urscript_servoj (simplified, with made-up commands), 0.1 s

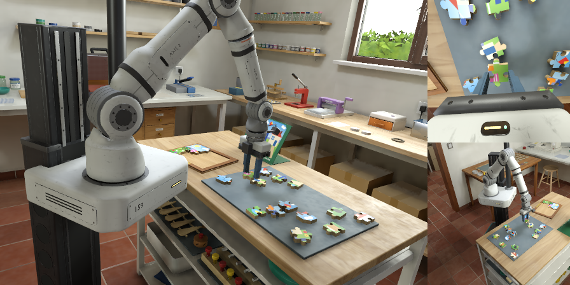R joints -63 38 115 0 27 -1, 280 422 68, 0 0 -100, 90 -43 0, 43. Torso joints 525. Base. Camera 617 -569 507, -42 85 -31, 88 47 8
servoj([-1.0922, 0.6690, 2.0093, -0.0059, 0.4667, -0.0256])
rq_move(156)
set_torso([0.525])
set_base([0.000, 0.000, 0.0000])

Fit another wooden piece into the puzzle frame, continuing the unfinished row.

servoj([-1.2298, 0.6651, 2.0179, 0.0063, 0.4606, 0.3377])
rq_move(179)
